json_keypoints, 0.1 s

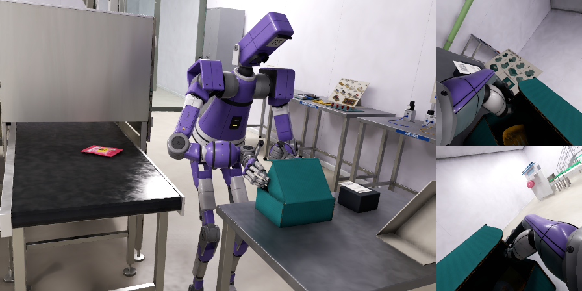R 528 -112 134, 91 31 -28, 36 -92 14, 1, tips 13 38 124, 21 56 127, 4 53 124, -13 55 121. L 531 101 128, 90 -34 -28, -39 -91 -14, 3, tips 14 -36 124, 24 -55 126, 7 -51 126, -10 -43 56. Base. Camera 1660 -908 612, -86 44 -26, 43 90 9
{"right": {"points": [418.7, -148.8, 167.0, 524.1, -101.8, 132.4, 531.7, -121.7, 135.3], "thumb": [13.0, 37.7, 124.4], "index": [21.2, 55.8, 126.9], "middle": [3.9, 52.6, 124.2], "ring": [-12.6, 54.8, 121.0]}, "left": {"points": [423.8, 141.8, 161.8, 527.0, 90.6, 126.6, 535.8, 111.1, 129.7], "thumb": [14.1, -35.6, 124.1], "index": [24.1, -54.8, 126.4], "middle": [6.7, -51.4, 125.8], "ring": [-10.0, -43.2, 56.0]}, "base": [0.0, 0.0, 0.000]}

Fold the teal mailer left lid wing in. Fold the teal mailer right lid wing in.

{"right": {"points": [418.7, -149.6, 169.1, 523.1, -101.2, 133.1, 531.3, -121.9, 136.2], "thumb": [13.0, 36.8, 124.4], "index": [21.2, 56.8, 127.0], "middle": [3.9, 53.1, 124.7]}, "left": {"points": [425.3, 140.8, 160.3, 528.3, 90.1, 124.1, 536.3, 108.2, 126.9], "thumb": [16.0, -41.8, 122.1], "index": [22.2, -45.0, 123.2], "middle": [6.5, -50.2, 124.9], "ring": [-10.0, -43.3, 56.0]}, "base": [0.1, 0.1, 0.000]}
